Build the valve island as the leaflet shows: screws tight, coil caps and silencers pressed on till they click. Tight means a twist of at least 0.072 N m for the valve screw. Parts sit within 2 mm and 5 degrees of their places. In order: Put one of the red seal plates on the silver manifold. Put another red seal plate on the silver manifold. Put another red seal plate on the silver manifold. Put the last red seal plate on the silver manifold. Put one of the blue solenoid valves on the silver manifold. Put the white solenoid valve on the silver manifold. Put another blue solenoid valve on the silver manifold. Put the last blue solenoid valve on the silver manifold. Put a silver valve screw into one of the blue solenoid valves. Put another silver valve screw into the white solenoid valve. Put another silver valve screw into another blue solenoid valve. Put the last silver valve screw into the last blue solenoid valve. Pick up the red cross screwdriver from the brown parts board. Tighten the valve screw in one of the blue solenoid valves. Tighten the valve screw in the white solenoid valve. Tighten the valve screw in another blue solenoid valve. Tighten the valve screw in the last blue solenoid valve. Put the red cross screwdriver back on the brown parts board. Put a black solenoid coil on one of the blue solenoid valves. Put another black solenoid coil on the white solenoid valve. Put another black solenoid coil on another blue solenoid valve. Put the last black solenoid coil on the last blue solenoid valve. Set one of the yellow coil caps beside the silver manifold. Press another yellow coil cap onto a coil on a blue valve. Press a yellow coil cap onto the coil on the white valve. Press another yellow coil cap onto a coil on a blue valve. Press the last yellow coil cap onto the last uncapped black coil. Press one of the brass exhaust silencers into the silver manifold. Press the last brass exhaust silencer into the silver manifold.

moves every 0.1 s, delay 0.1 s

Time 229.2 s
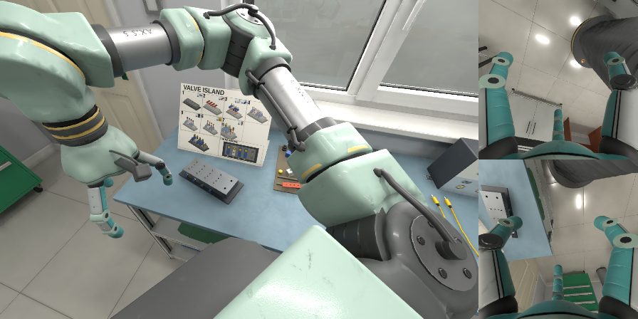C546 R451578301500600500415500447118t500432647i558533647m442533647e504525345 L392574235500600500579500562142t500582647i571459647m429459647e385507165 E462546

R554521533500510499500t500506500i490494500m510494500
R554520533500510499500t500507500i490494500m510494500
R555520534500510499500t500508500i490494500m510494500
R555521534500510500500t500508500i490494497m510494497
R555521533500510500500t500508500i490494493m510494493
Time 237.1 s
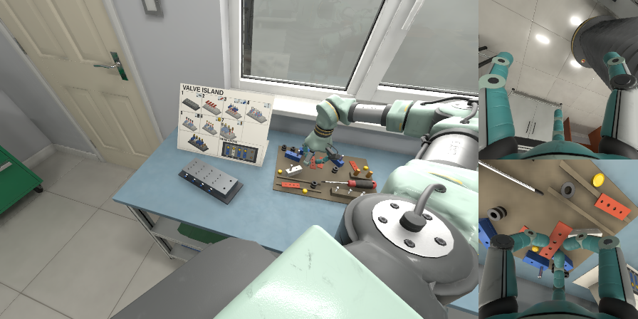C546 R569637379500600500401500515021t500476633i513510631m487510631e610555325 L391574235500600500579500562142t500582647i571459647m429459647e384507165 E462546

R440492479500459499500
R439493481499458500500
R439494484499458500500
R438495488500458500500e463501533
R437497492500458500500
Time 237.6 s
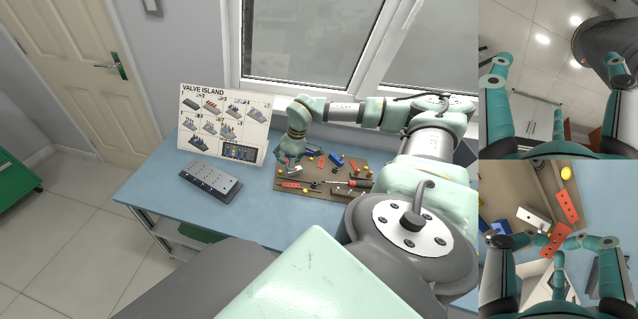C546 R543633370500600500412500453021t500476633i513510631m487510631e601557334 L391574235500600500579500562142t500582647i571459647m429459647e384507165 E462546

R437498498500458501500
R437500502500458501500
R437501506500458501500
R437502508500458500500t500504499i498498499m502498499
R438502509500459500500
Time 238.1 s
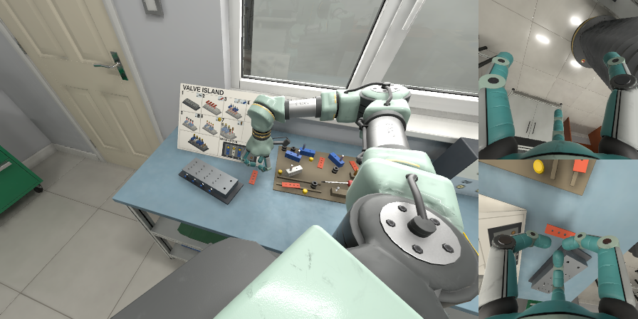C546 R514633369500600500461500408017t500480631i513508631m487507631e579558349 L391574235500600500579500562142t500582647i571459647m429459647e384507165 E462546

R514498497500509500500t500503502i498499502m502499502
Rt500503502
Rt500504501i498499502m502499502
R507497497t500505501i496498501m504498501
Rt500505500i496498500m504498500
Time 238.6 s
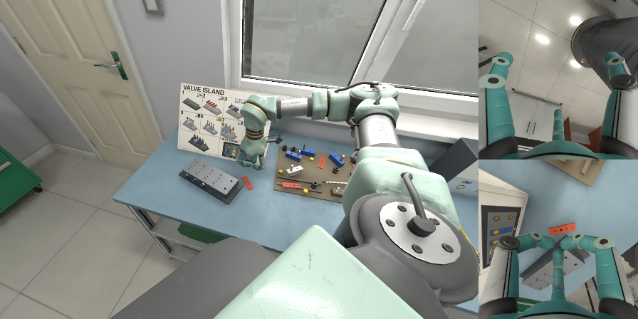C546 R511633369500600500466500406010t500485633i511506632m489506632e577558350 L391574235500600500579500562142t500582647i571459647m429459647e384507165 E462546

Rt500505500i496497500m505497500
Rt500505500i495497500m505497500
R501500498500503500500t500494500i506504500m493504500
R500505497501512500500t500485501i514508499m486509499
R498511495501523500500t500480499i519511499m481511499
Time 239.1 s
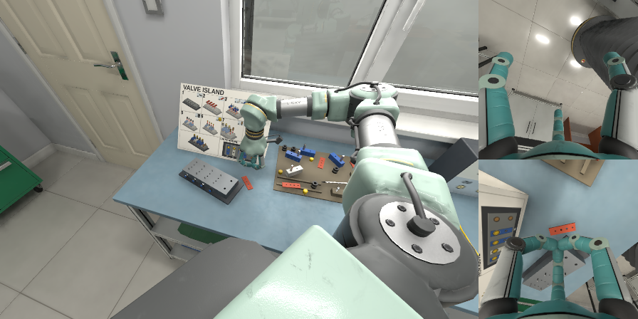C546 R512633369500600499465500406002t500490633i507504634m493504634e578558349 L391574235500600500579500562142t500582647i571459647m429459647e384507165 E462546

R494518494500535500500i514508500m486508500
R492522494500542500500t500493499
R491524494500546500500e489515503
R492523493500543500500
R493522492500531501500
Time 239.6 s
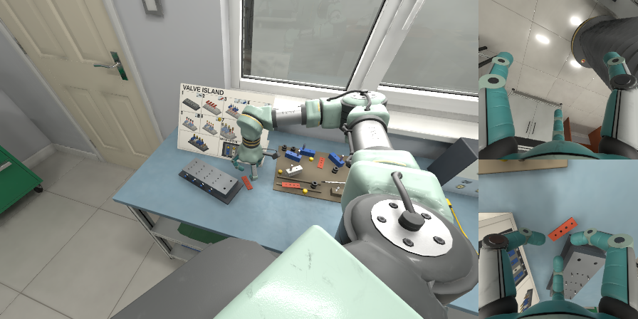C546 R509642368501600500423500437043t500470632i526515633m474515633e574564350 L391574235500600500579500562142t500582647i571459647m429459647e384507165 E462546

R494519493500518500500
R496512495
R498504498
hold
R501498500501500501500
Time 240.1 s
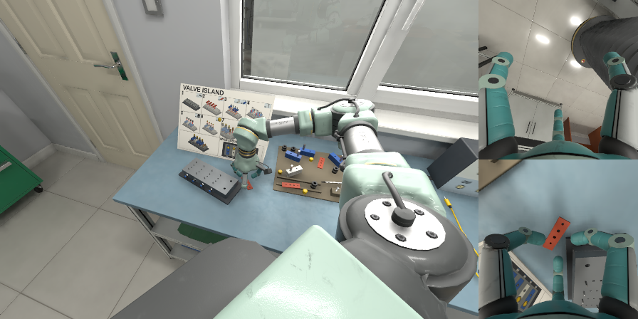C546 R506650365501600499408500462044t500470632i526515633m474515633e571569351 L391574235500600500579500562142t500582647i571459647m429459647e384507165 E462546

hold
hold
R500499499500500500500
R500501499
R499509499500499500500
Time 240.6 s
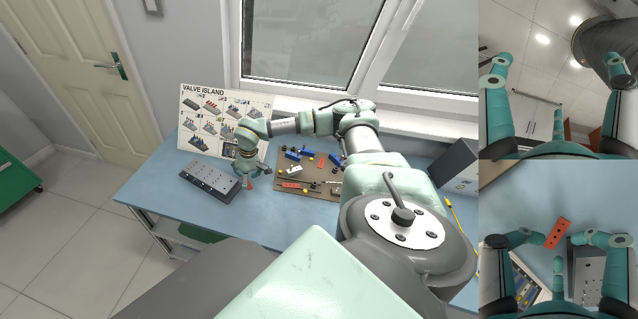C546 R506649365500600500407500462044t500470632i526515633m474515633e572569351 L391574235500600500579500562142t500582647i571459647m429459647e384507165 E462546

R499515500500498500500
R499517500
R500513499
R500507499500500500500
hold
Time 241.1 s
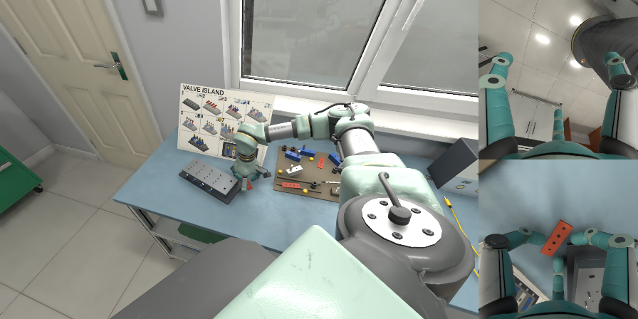C546 R506655366500600500408500460044t500470632i526515633m474515633e570572351 L391574235500600500579500562142t500582647i571459647m429459647e384507165 E462546

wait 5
R501498500
hold
hold
hold
Rt500502500i495497500m505497500
hold
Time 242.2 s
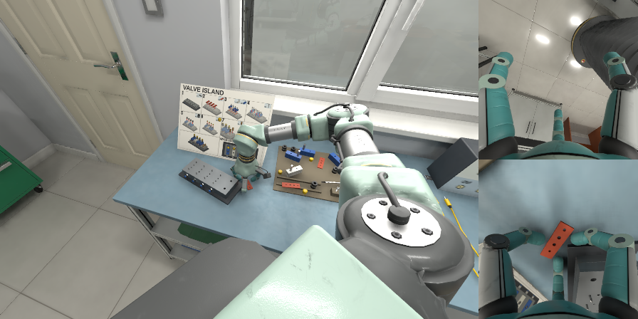C546 R506656366500600500408500461044t500470632i526515633m474515633e570572351 L391574235500600500579500562142t500582647i571459647m429459647e384507165 E462546

Rt500504500i495497500
Rt500505500i495497500m505497500
Rt500505500i495497500m505497500
Rt500504500i495497500m505497500
Rt500503500i495497500m505497500
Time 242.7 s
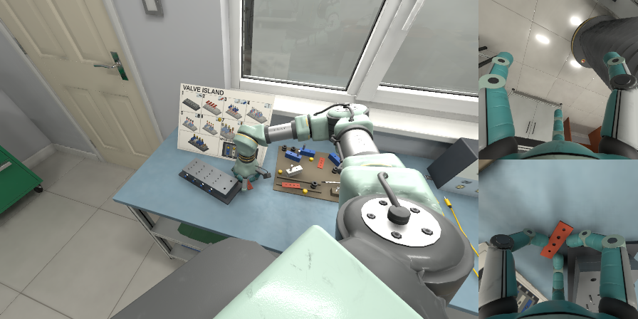C546 R506656366500600500408500461029t500476633i519511633m481511633e570572351 L391574235500600500579500562142t500582647i571459647m429459647e384507165 E462546

Rt500499500i500500499m505497500
Rm505497499
Ri501500499m505496499
Rt500504499i496498499m502498498
Rt500507497i494496497m503497497
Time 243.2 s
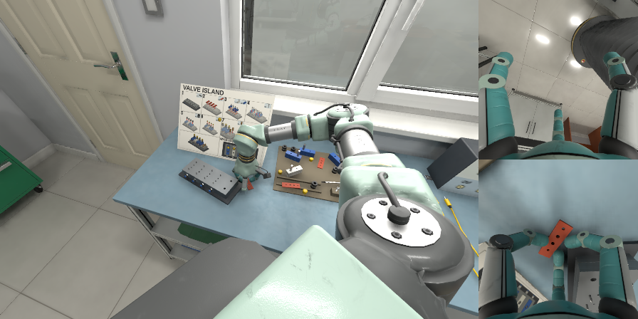C546 R506656366500600500408500461023t500475633i517510632m487508633e570572351 L391574235500600500579500562142t500582647i571459647m429459647e384507165 E462546

Rm502497497
Rt500505498i496497498
R500498499m501496498
R500493499i497496498m500496498
R500486500i497497498m502496498
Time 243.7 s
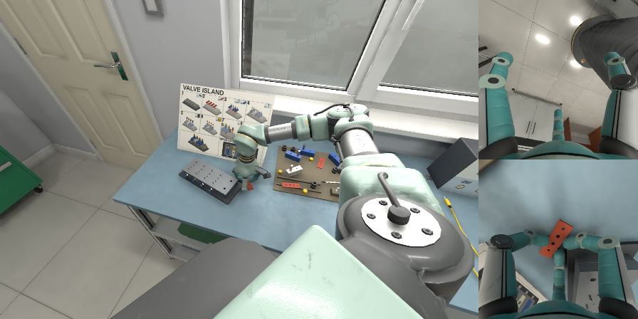C546 R506656366500600500408500461020t500476633i514509632m489509632e570572351 L391574235500600500579500562142t500582647i571459647m429459647e384507165 E462546

R500476500
R496469501500502500500
R483466504500509500500
R468469508500517500500
R453475512500524500500
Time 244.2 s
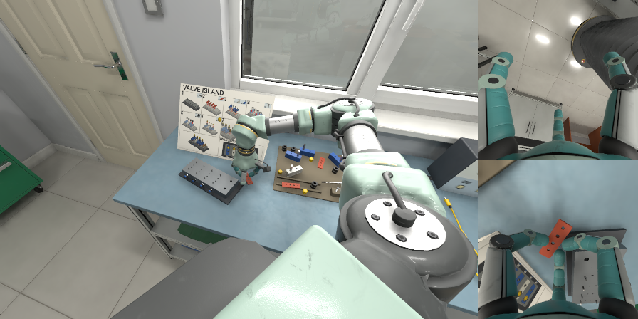C546 R504646366500600500407500464019t500476634i512508631m489508632e570568351 L391574235500600500579500562142t500582647i571459647m429459647e384507165 E462546

R445480514500527500500
R442485515500529500500e442499511
R442488515500529500500
R442491516500530500500
R442494515500529500500
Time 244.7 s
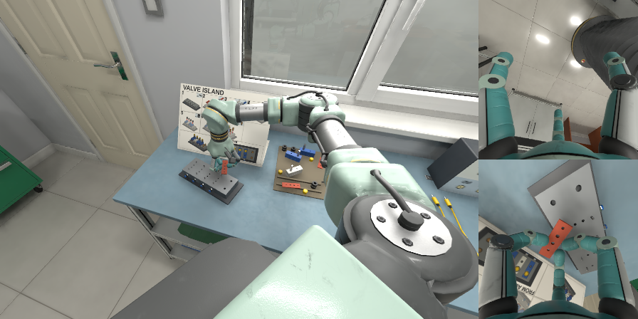C546 R483638372500600499400500500019t500476634i512508631m489508632e548567356 L391574235500600500579500562142t500582647i571459647m429459647e384507165 E462546

R442497515501529500500t500507497i498498499m503496498
R445501514501527500500
R455504512501523501500
R468508509501517501500
R484512505
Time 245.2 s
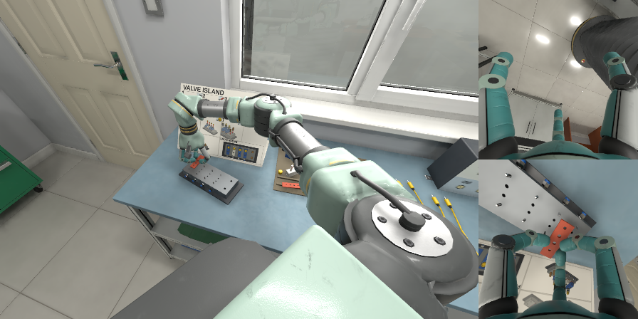C546 R456637379501600499410501544016t500477634i510506630m490510632e519569354 L391574235500600500579500562142t500582647i571459647m429459647e384507165 E462546

R495513502t500505497m501493497
R501509500
hold
hold
hold
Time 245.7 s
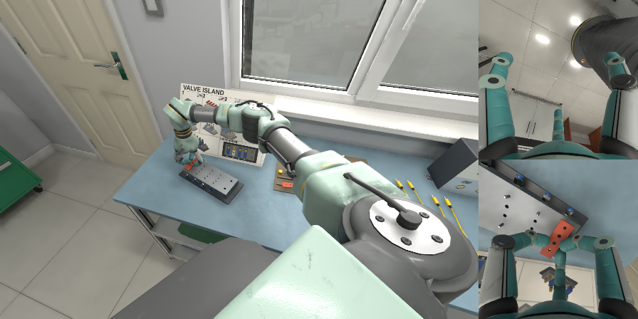C546 R450642381500600500416500554015t500477634i509505630m490510632e514572352 L391574235500600500579500562142t500582647i571459647m429459647e384507165 E462546

hold
hold
hold
R502499500
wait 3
R502500501497500498500
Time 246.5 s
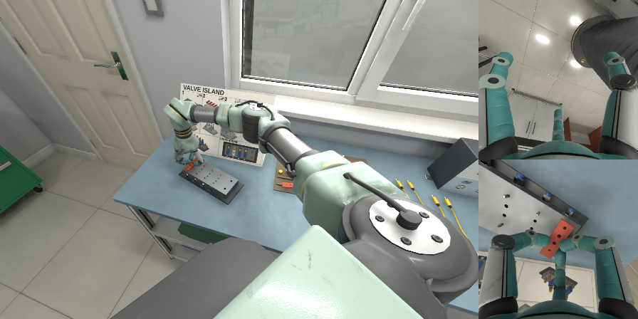C546 R450642381500600500416500554015t500477634i509505630m490510632e514572352 L391574235500600500579500562142t500582647i571459647m429459647e385507165 E462546

R502500503495500496500
R502500504494500495500
R502500503494500496500
hold
hold
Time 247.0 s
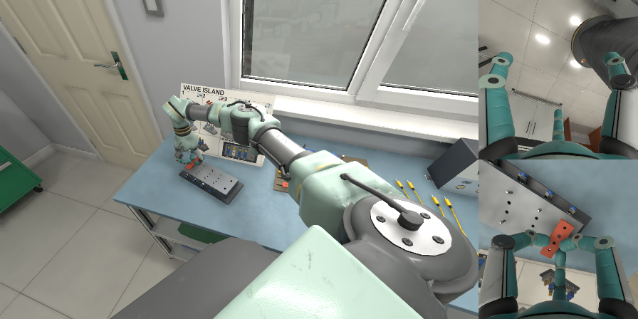C546 R451643382505600493416508553015t500477634i509505630m490510632e507571349 L391574235500600500579500562142t500582647i571459647m429459647e385507165 E462546

hold
hold
hold
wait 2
R501498499500499500500
hold
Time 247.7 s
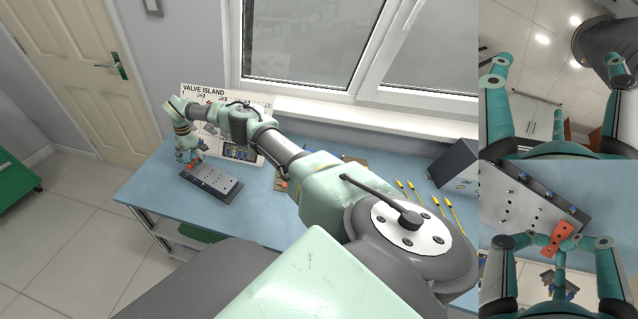C546 R451643382506599491416510553015t500477634i509505630m490510632e506571349 L391574235500600500579500562142t500582647i571459647m429459647e385507165 E462546

hold
R501499499
R501501499
R502504499m501492498
R502506499
R502506499
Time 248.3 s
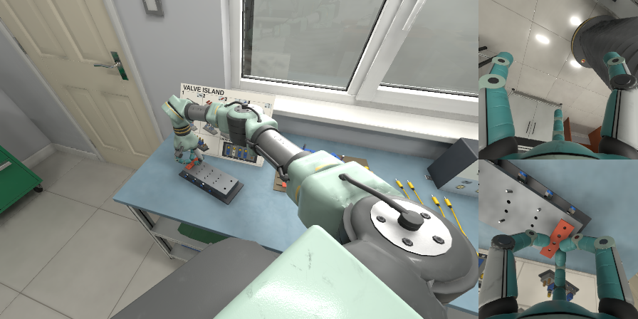C546 R450643382506599491415510552015t500477634i509505630m490510632e505571348 L391574235500600500579500562142t500582647i571459647m429459647e385507165 E462546

R502505499
R502503499
hold
R502500499
hold
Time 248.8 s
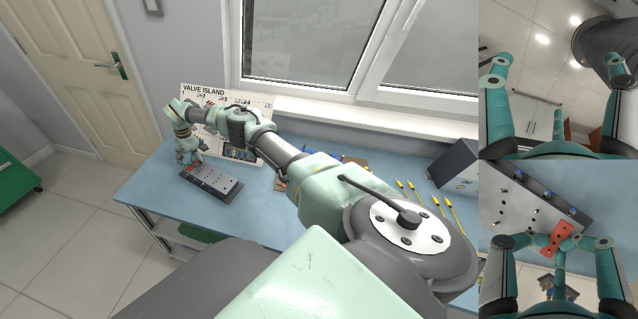C546 R450646382506599491415510552015t500477634i509505630m490510632e504573348 L391574235500600500579500562142t500582647i571459647m429459647e385507165 E462546

hold
Rt500503498m501496498
Rt500501500m500499500
Rt500499500i501501500m499501500
Rt500497500i503501500m497501500
Rt500495500i504502500m496502500
Rt500493499i510506501m490505500
Rt500497499i510506502m489504501
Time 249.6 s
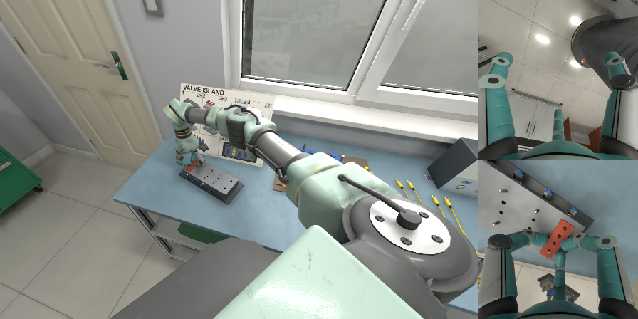C546 R450646382506599491415510552023t500473634i513507630m487511632e504573348 L391574235500600500579500562142t500582647i571459647m429459647e385507165 E462546

Rt500500499i509505502m491502501
Ri505503502
Rt500502500m497500501
R503494499
R504482498t500501500m498500501
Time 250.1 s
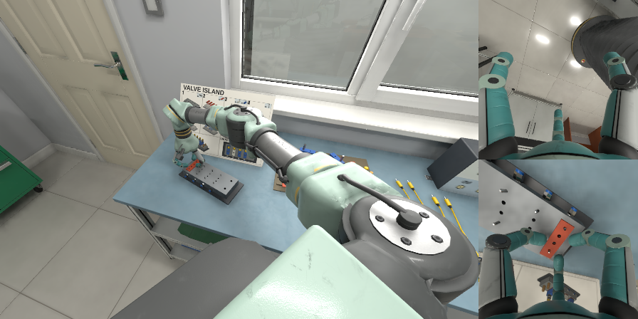C546 R450646382506599492415510552037t500472633i523513632m477514633e504573348 L391574235500600500579500562142t500582647i571459647m429459647e385507165 E462546

R512474496m499500500
R528476491
R544485486500499500500
R555492483501499501500
R560494481
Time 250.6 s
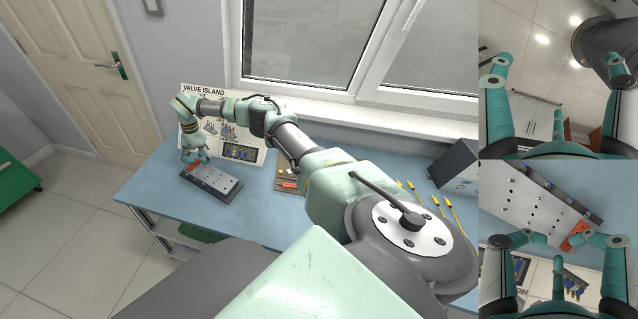C546 R461638379506600492415509552038t500473633i523513632m476514633e518569354 L392574235500600500579500562142t500582647i571459647m429459647e385507165 E462546

R562495481
R562495480500500500500
R562495480
R562495480500499501500
R563495481500499501500
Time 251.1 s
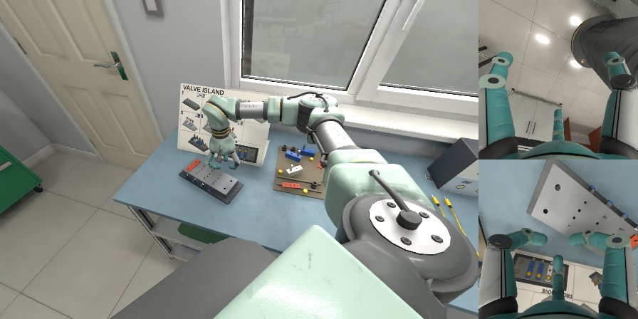C546 R488636371505600494415507552038t500473633i523513632m476514633e550568356 L391574235500600500579500562142t500582647i571459647m429459647e384507165 E462546

R563495482
R563496485501500500500
R563496488
R563497494501500501500
R564497498
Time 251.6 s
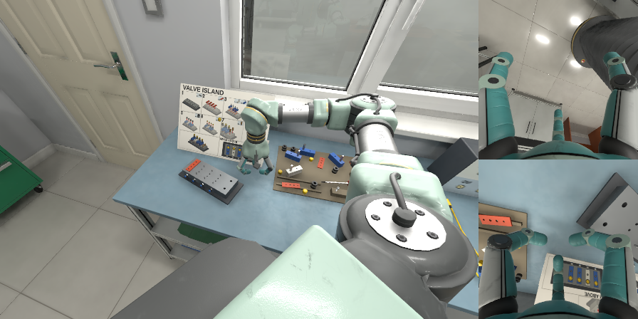C546 R517634364504600496414505551038t500473633i523513632m476514633e579565348 L391574235500600500579500562142t500582647i571459647m429459647e384507165 E462546

R564498505501499501500
R563499509
R562500516
R561501520501500500500
R558501526
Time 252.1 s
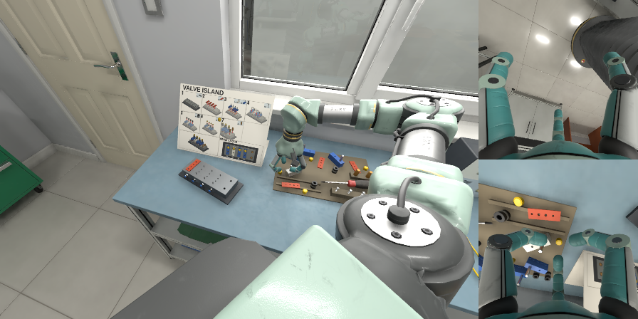C546 R545634369502600497414504550038t500473633i523513632m476514633e600559335 L391574235500600500579500562142t500582647i571459647m429459647e384507165 E462546

R556501529502499501500
R555502532
R555502533
R554502534501500500500
R552504534
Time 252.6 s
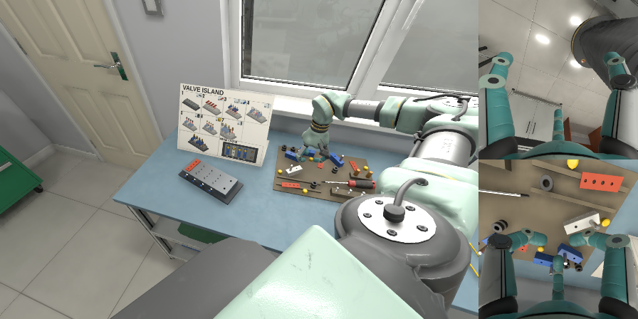C546 R568636382501600498413502550038t500473633i523513632m476514633e607556328 L391574235500600500579500562142t500582647i571459647m429459647e384507165 E462546

R548511531502500500500
R541519526
R527525516
R512525507
R503517500
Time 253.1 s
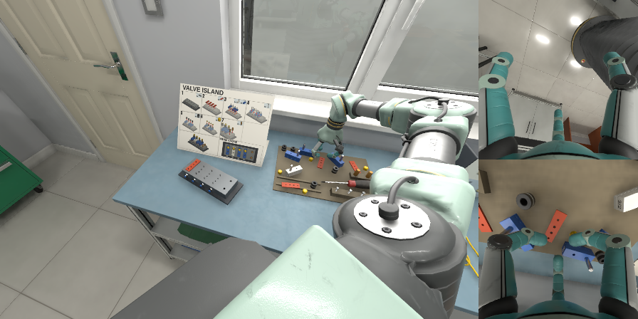C546 R589644395500600499413501550038t500473633i523513632m476514633e604559331 L391574235500600500579500562142t500582647i571459647m429459647e383507165 E462546

hold
R500500498501500500500
hold
R500498499
hold
hold
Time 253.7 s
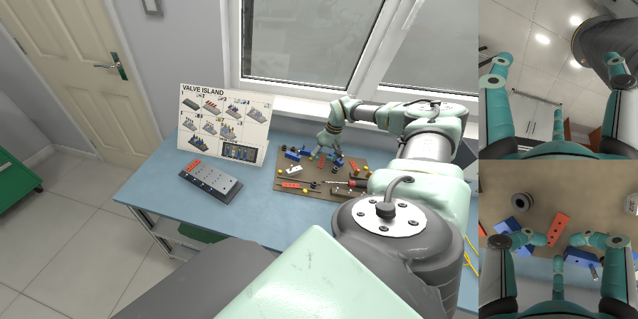C546 R589647396500600500413500549038t500473633i523513632m476514633e603560332 L391574235500600500579500562142t500582647i571459647m429459647e384507165 E462546

hold
hold
R498498498
hold
R498498499
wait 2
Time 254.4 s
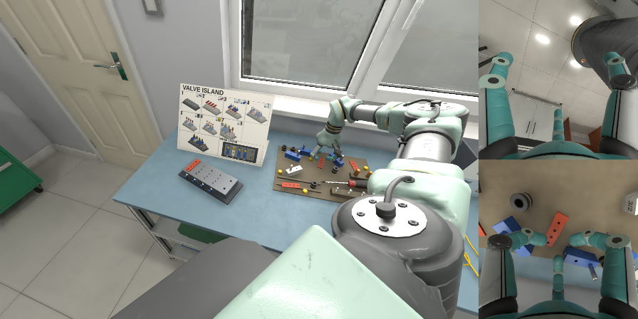C546 R589647396500600500413500550038t500473633i523513632m476514633e603560332 L391574235500600500579500562142t500582647i571459647m429459647e384507165 E462546

hold
R501506496t500497500i503502500m498501500
R502514494
R502518494500501500500
R501514496
R500508498
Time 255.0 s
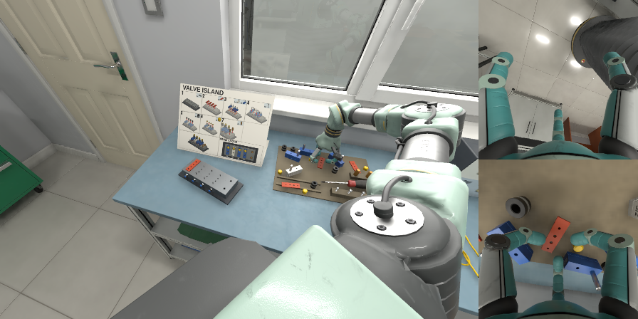C546 R589650395500600500413500549042t500470633i525515632m475515633e603562332 L391574235500600500579500562142t500582647i571459647m429459647e384507165 E462546

hold
hold
hold
Rt500502500i497498500m504498500
Ri496498500m505497500
Rt500505500i496498500
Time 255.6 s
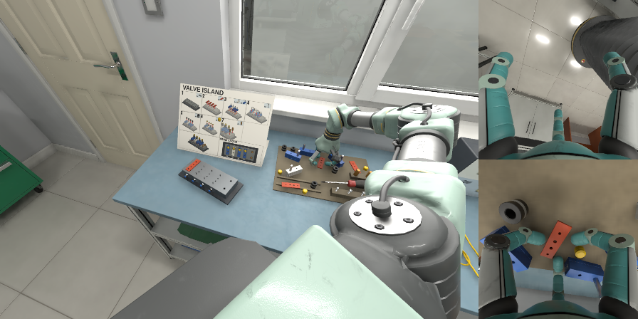C546 R589654394500600500414500550042t500470633i525515632m475514633e602562333 L391574235500600500579500562142t500582647i571459647m429459647e384507165 E462546

Rt500506500i496498500m505497500
Ri496497500m505497500
Rt500503500i496497500m505497500
Rt500503499i496497500m505497499
Rt500499499i496498500m501500499
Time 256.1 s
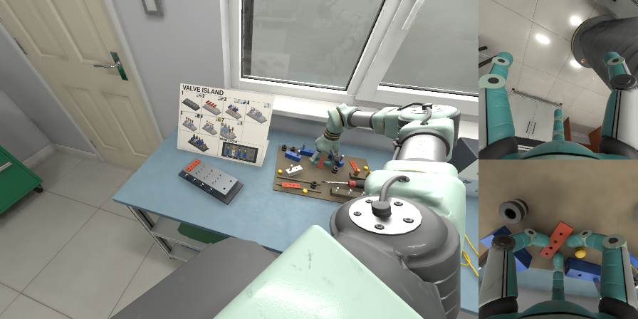C546 R589654394500600500414500550027t500477633i519511633m482510633e602562333 L391574235500600500579500562142t500582647i571459647m429459647e384507165 E462546

Ri496497500
Ri495497500
Rt500502499i499499498m502498499
Rt500505499i497498497m505496498
Rt500505498i498498497
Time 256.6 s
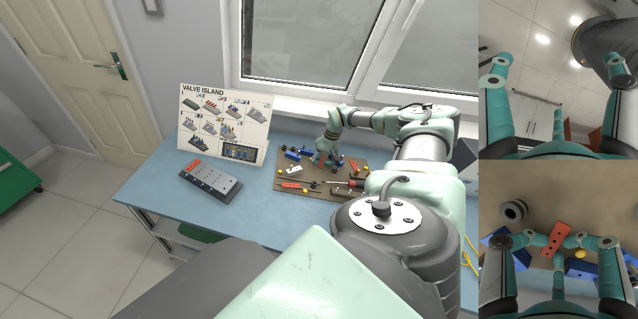C546 R589654394500600500414500550024t500476632i514509633m484510632e602562333 L391574235500600500579500562142t500582647i571459647m429459647e384507165 E462546

Rt500506498
R500498499i499497499
R500493499m501497499
R500486499
R500474499
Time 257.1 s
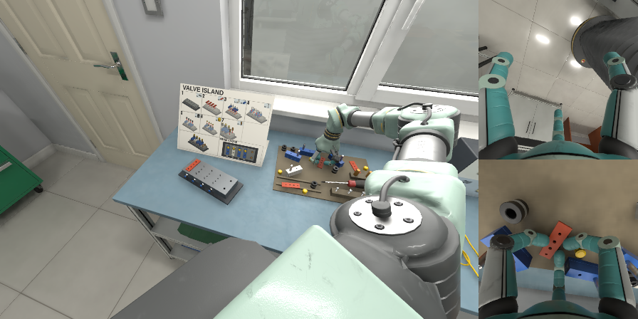C546 R589653394500600500414500550021t500476633i513509631m487509632e602562333 L391574235500600500579500562142t500582647i571459647m429459647e384507165 E462546

R498465498500499500500
R491459494500494500500i500496500m500496499
R480460489500486501500
R465470481500474500500
R451482475499465500500t500505497i498497498m502497498
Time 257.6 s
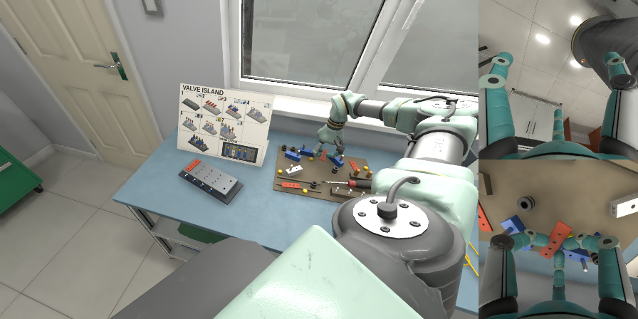C546 R586639393500600500410500544021t500476634i513509632m487509632e606557329 L391574235500600500579500562142t500582647i571459647m429459647e384507165 E462546

R442491471499459500500
R440494470499457500500
R439494471500456500500
R439494472500456501500
R438495475500456501500
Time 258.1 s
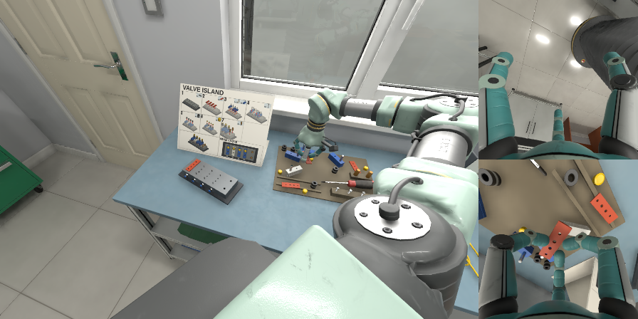C546 R562634381501600500401500483020t500476634i512509631m488509631e606556329 L391574235500600500579500562142t500582647i571459647m429459647e384507165 E462546

R437496478499456501500
R435497482499456500500
R435498486500456500500e461512530
R434499490500456500500
R434500493500456500500
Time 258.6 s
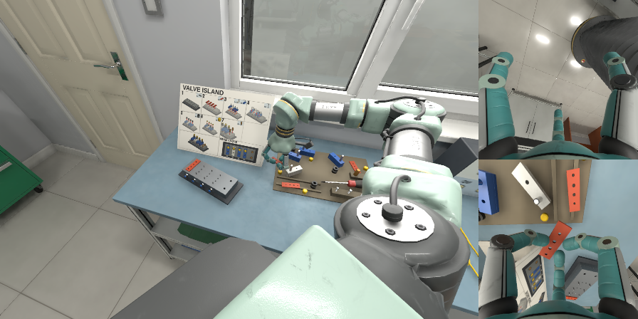C546 R536633372500600499430499428020t500476634i512509631m488509631e594562339 L391574235500600500579500562142t500582647i571459647m429459647e384507165 E462546

R434501497500456500500
R434501501500456501500
R435502503500457501500
R435502504500457501500
R435503505501457501500
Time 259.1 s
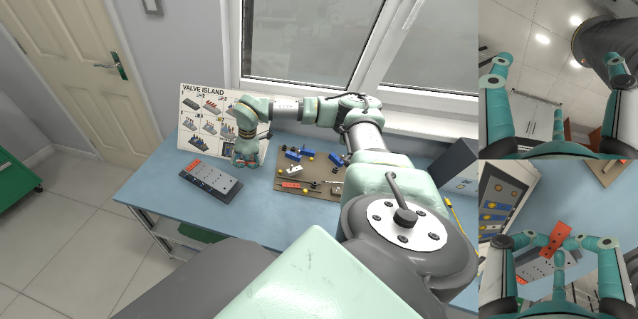C546 R503634371500600499500499400020t500476634i512509631m488509631e570566352 L391574235500600500579500562142t500582647i571459647m429459647e384507165 E462546

R434503505501457501500
R435503505501457500500
R437502505501458500500
R446504504501464501500
R459507503501472501500
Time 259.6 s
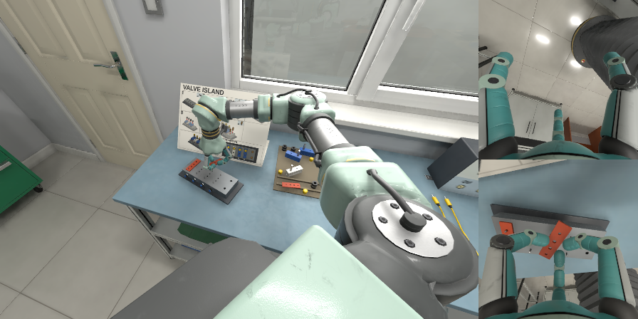C546 R473636373501600499563499422020t500476634i512509631m488509631e541566357 L391574235500600500579500562142t500582647i571459647m429459647e384507165 E462546

R477512502501484501500
R491514501
R499511500
hold
R501500500500500500500
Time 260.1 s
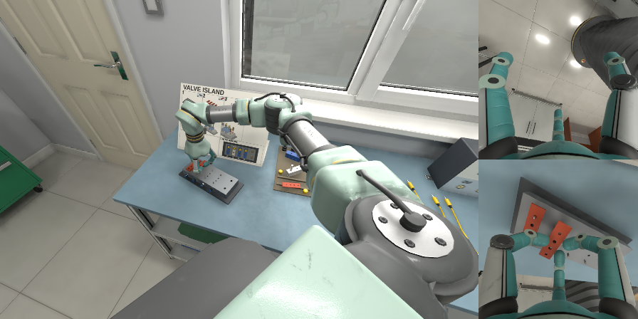C546 R462641374500600500581500441020t500476634i512509631m488509631e529568356 L391574235500600500579500562142t500582647i571459647m429459647e385507165 E462546

hold
hold
hold
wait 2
R503499500
hold
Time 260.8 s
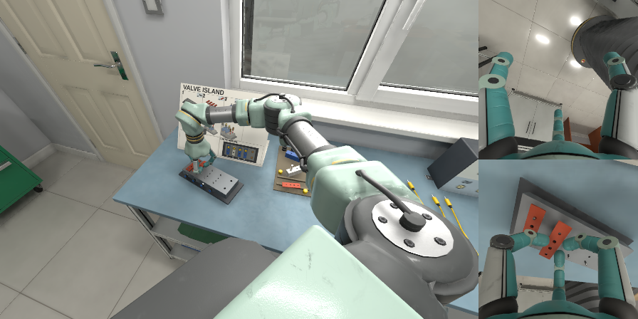C546 R462641374500600500581500441020t500476634i512509631m488509631e528568356 L391574235500600500579500562142t500582647i571459647m429459647e384507165 E462546

hold
hold
R502500499503498502500
R503500498505496505500
R504501498506496506500
R503500498505496506500
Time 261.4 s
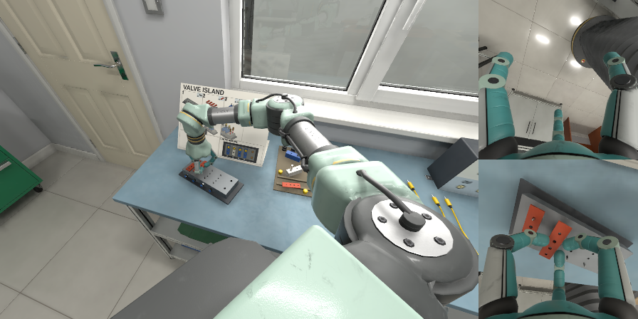C546 R462642374499600502581502442020t500476634i512509631m488509631e531569356 L391574235500600500579500562142t500582647i571459647m429459647e385507165 E462546

hold
R501499499
R501499499501500500500
hold
hold
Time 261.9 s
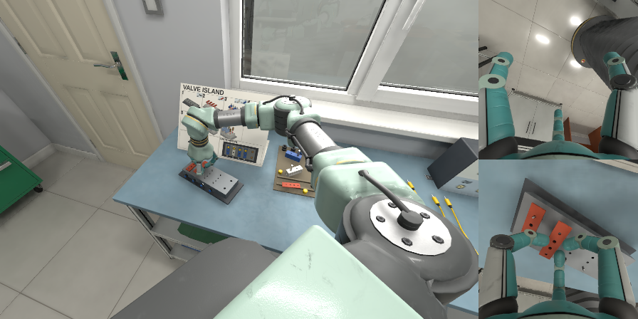C546 R463642374492599507584510446020t500476634i512509631m488509631e535570356 L391574235500600500579500562142t500582647i571459647m429459647e384507165 E462546

hold
hold
R500499499500500501500
hold
hold
R500500500
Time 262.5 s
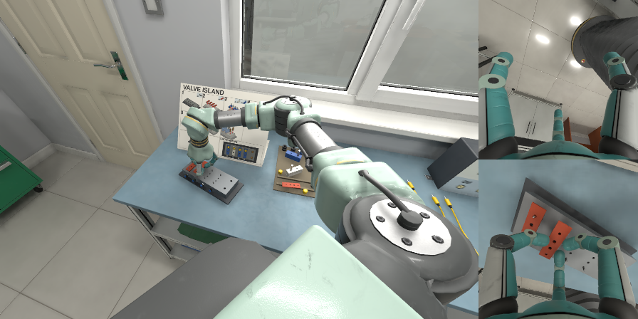C546 R462642374492599508583511446020t500476634i512509631m488509631e535570356 L391574235500600500579500562142t500582647i571459647m429459647e384507165 E462546

R500503500
R500505499
R501506499
R501505499
R501505499
